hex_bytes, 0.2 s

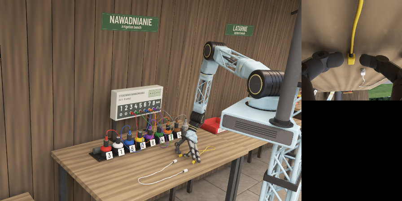R 276 859 1726, -34 86 -38, 65 -8 -76, 26, tips 0 -26 158, 30 124 158, 0 24 160, -30 125 157. Camera 868, 2 28 96, 100 -8 0

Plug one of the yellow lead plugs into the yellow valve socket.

800800800800800800E418008338008008008008007CC801800800800
